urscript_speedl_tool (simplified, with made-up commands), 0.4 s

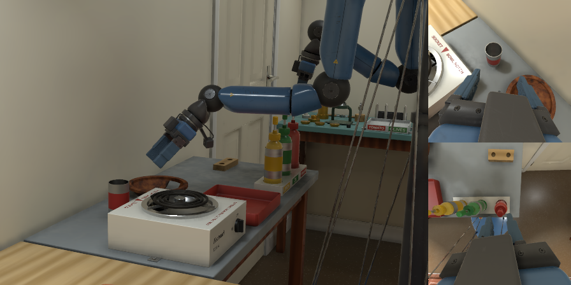R 282 254 1966, -26 96 6, 22 0 98, 32. L -148 377 1567, -66 71 -23, -30 3 95, 84. Base. Camera 521, 0 21 98, 100 -2 0

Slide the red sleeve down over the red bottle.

right: speedl(in_tool([0.000, 0.000, 0.000, 0.00, 0.00, 0.00]), a=5)
right: rq_move(169)
left: speedl(in_tool([0.037, -0.045, 0.133, 0.22, 0.06, -0.32]), a=5)
left: rq_move(27)
set_base([0.000, 0.000, 0.000])
